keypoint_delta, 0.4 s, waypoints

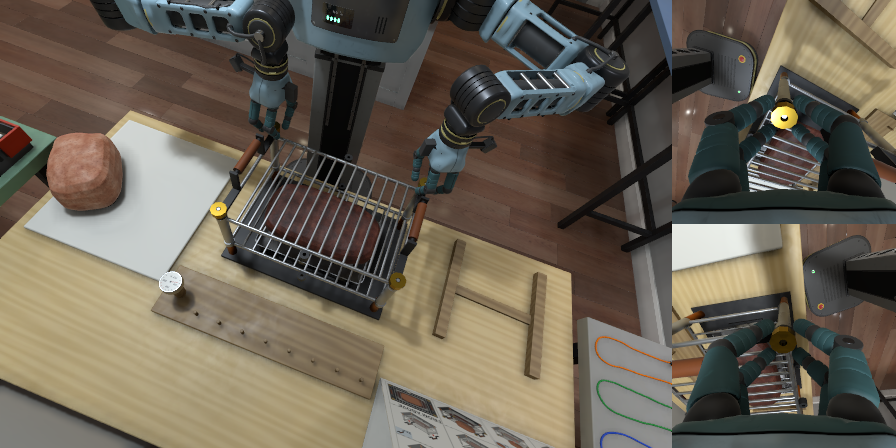R -65 537 537, 0 100 0, 48 0 88, 19, tips 19 -17 131, 19 18 131, -19 17 131, -19 -17 131. L 261 536 415, 0 100 0, 12 0 -99, 18, tips 19 17 131, 19 -17 131, -19 -17 131, -19 17 131. Base. Camera 744, 11 87 49, 99 -13 0

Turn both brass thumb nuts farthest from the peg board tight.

R500500500543500499456500501t500500500i500500500m500500500r500500500 L500500499532501527469500476t500500500i500500500m500500500r500500500 B500500500
